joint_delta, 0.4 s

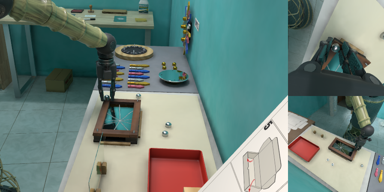R joints 140 2 43 95 -33 -59 129, 699 118 81, 0 0 -100, 97 25 0, 32. Torso joints 407. Base. Camera 866 -1093 694, 0 89 -45, 100 2 3

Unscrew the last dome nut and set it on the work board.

R532463451499575525709484 B500500500
